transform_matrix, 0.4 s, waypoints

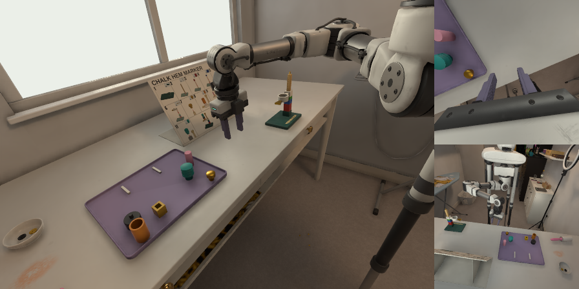R 627 -101 128, -2 -11 -99, -38 -92 11, 45. Base. Camera 368 419 436, 46 -72 -52, -87 -47 -11
matrix: 0.925 -0.379 -0.024 0.627 -0.379 -0.919 -0.112 -0.101 0.020 0.113 -0.993 0.128; gripper: 0.045
base: 0.000 0.000 0.000

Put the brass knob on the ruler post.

matrix: 1.000 -0.006 0.005 0.651 -0.006 -1.000 -0.003 0.011 0.005 0.003 -1.000 0.091
